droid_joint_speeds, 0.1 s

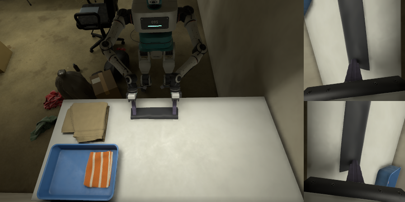R joints 84 21 -96 63 59 -55 -37, 730 -153 839, 60 0 -80, 80 1 60, 0. L joints 72 18 -73 62 -137 65 137, 728 133 839, 60 0 -80, -80 0 -60, 0. Torso joints 308. Base. Camera 1192 35 1869, -48 -5 -88, -2 100 -5

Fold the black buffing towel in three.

[-0.02, 0.10, -0.02, 0.23, -0.11, -0.04, 0.16, 1.00, -0.07, 0.10, -0.02, 0.23, -0.06, 0.06, 0.13, 1.00, 0.000, 0.000, 0.000, 0.00]
